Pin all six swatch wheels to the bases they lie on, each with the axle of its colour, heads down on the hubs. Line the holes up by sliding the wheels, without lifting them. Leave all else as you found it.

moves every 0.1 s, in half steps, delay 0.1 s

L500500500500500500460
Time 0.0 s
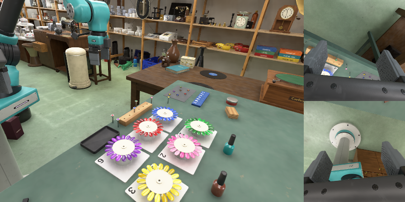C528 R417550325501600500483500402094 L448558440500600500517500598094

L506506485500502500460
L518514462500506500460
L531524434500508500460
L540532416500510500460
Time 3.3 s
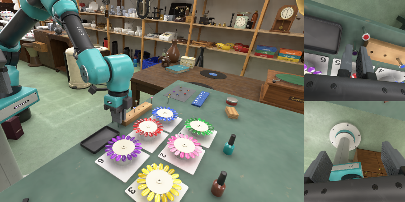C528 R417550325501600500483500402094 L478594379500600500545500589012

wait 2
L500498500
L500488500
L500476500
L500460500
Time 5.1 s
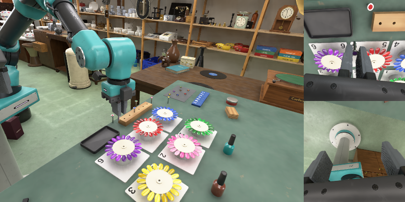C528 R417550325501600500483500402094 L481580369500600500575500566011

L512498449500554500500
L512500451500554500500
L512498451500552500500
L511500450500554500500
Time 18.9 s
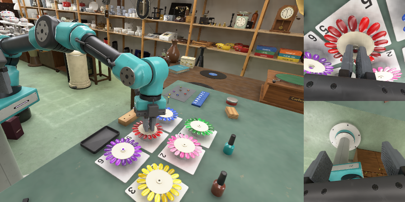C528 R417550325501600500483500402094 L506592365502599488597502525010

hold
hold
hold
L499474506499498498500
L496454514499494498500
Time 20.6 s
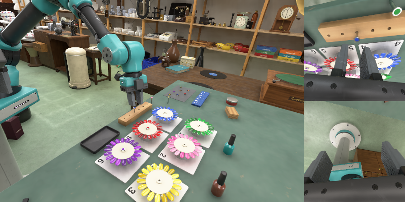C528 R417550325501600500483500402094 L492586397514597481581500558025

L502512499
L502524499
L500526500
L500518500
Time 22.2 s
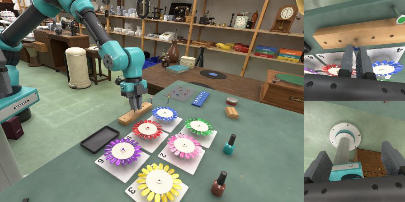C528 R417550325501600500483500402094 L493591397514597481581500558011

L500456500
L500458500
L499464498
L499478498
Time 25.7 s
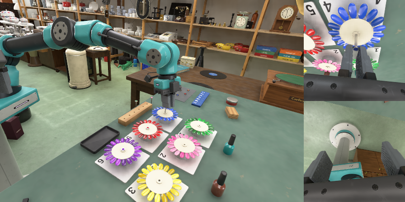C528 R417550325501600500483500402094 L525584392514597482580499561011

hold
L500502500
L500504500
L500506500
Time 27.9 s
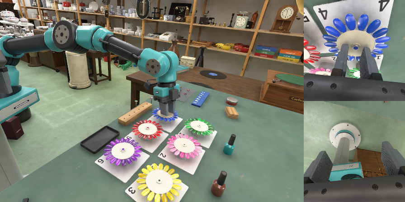C528 R417550325501600500483500402094 L525592392514597482580499561025

L484458518529512492500
L473464527548522486500
L468486536563530482500
L463492537567540481500
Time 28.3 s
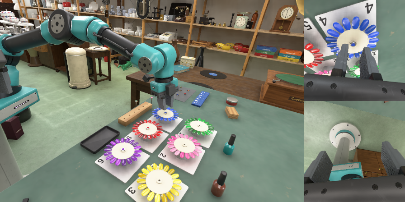C528 R417550325501600500483500402094 L522586396519598501584483552025

L465496539566544483500
L464494535563550485500
L467496535560552488500
L467494532555556489500
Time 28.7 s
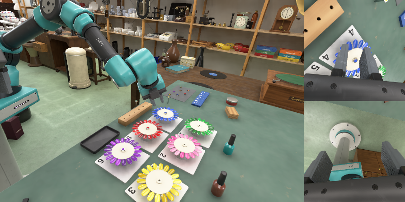C528 R417550325501600500483500402094 L514584404538584538590457506025

L467496529552558491500
L467494529551562492500
L467496527547564495500
L469496525544566497500
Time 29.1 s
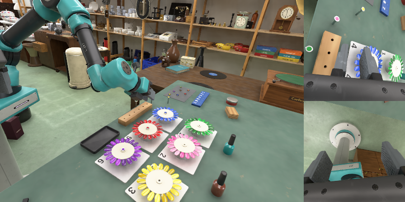C528 R417550325501600500483500402094 L506583410563562546576460449025

L469498522541568500500
L470502520535568502500
L468508518534568503500
L474514516528562503500
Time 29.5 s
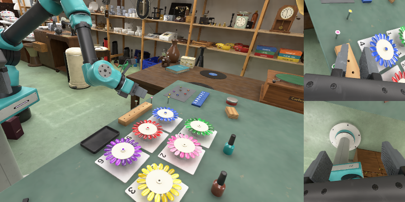C528 R417550325501600500483500402094 L498582415583550526539483409025

L477516513524554504500
L489510509513532503500
L500504503
hold
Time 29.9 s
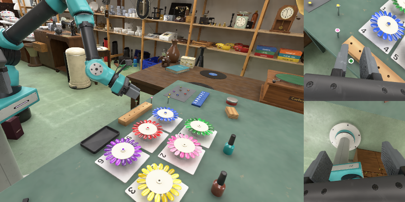C528 R417550325501600500483500402094 L493585418587550502503500400025

L503500500500500500500
hold
L503512500
L503524500
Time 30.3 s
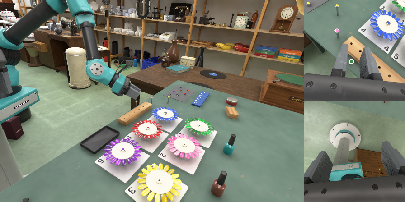C528 R417550325501600500483500402094 L493585418587550501502500400025

L500526500
L500520500
L500512500
L500506500
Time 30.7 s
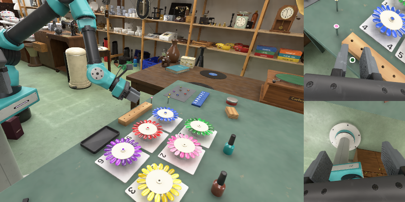C528 R417550325501600500483500402094 L494590418587550502502500400025

hold
hold
L500500500500500500475
hold
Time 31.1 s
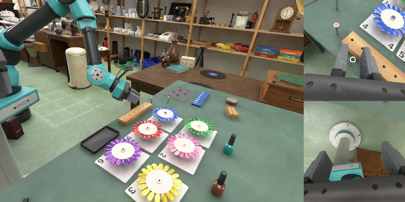C528 R417550325501600500483500402094 L494591418587550502502500400025

hold
hold
L500498500
L500490500
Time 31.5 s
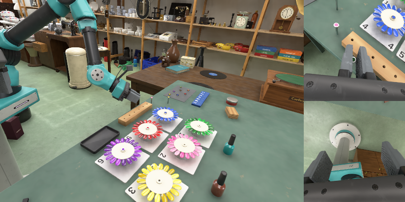C528 R417550325501600500483500402094 L494591418587550502502500400011

L500478500
L500462500
L500450500
L500450500
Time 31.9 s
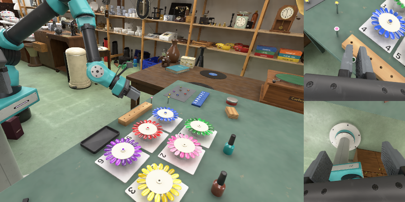C528 R417550325501600500483500402094 L494586418587550501502500400010

L500458500
L500476500
L500492500
hold
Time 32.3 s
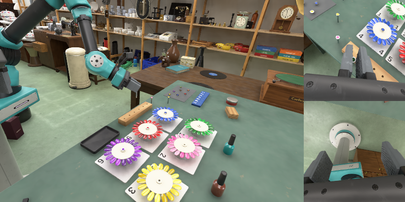C528 R417550325501600500483500402094 L493577418587550501502500400010

hold
L520500486500502500500
L543498470500504500500
L563500457500504500500
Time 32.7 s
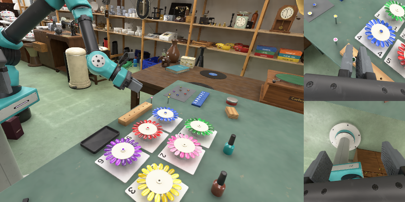C528 R417550325501600500483500402094 L497577416587550501501500400010

L575498447500506500500
L586500438500508500500
L593498434500510500500
L595498433500510500500
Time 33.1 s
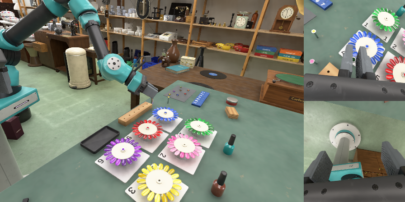C528 R417550325501600500483500402094 L514577404586550497496500400010

L597498432499508498500
L593498434499508498500
L592498436500508497500
L584498442500508497500
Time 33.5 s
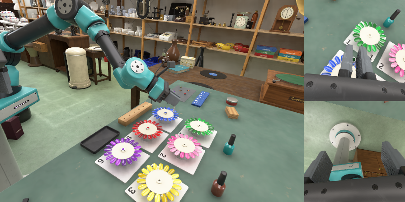C528 R417550325501600500483500402094 L535577390586550491490500401010

L574500448500508500500
L560500456500506500500
L552506463
L541510474500502497500
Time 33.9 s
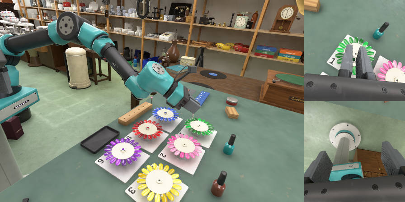C528 R417550325501600500483500402094 L550577379585551486484500401010

L526510481
L512506490
L505502496
hold
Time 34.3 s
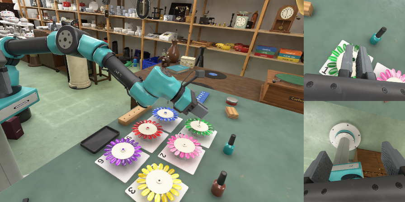C528 R417550325501600500483500402094 L555579376586550486484500401010

L500500500
L500502500
L500506500
L500508500
L500508500500502500500
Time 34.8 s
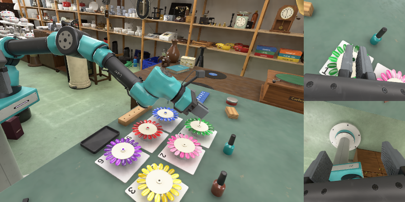C528 R417550325501600500483500402094 L555579376586550486484500401010

L500508500
L500508500
L500506497
L500504500
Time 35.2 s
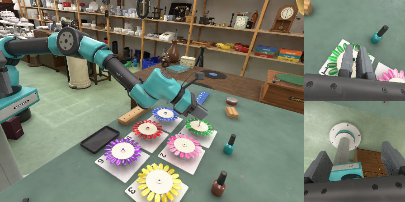C528 R417550325501600500483500402094 L555581376585550485483500401010

L500502500
hold
hold
L502500499
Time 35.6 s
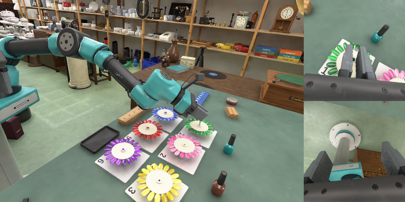C528 R417550325501600500483500402094 L555582376585550485483500401010

L504500499
hold
hold
L500500500
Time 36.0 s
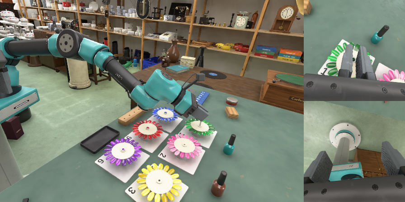C528 R417550325501600500483500402094 L556582376585550485483500401010

L500502500
L500506500
L501506502
L500506500
hold
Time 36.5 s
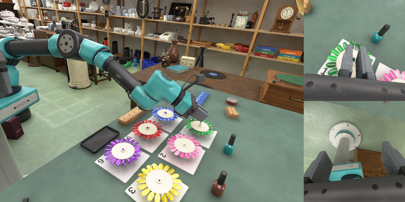C528 R417550325501600500483500402094 L556583376585550485483500401010

L500500500
hold
L500502500
L500510500
L500520500
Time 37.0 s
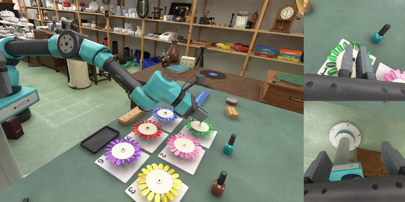C528 R417550325501600500483500402094 L556583376586550485483500401010

L500522500
L500520500
L500516500
L500510500
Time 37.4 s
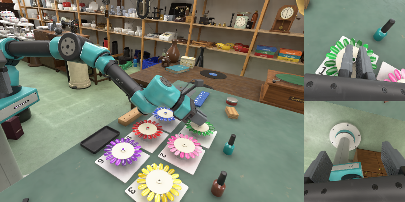C528 R417550325501600500483500402094 L556588376585550485483500401010

hold
L500500500500500500515
hold
hold
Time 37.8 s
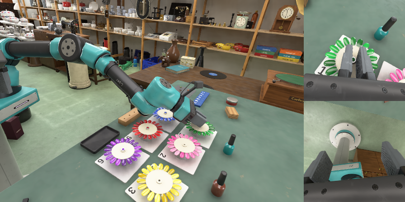C528 R417550325501600500483500402094 L556588376585550485483500401016

hold
hold
hold
L492476512
L482456525500498503500
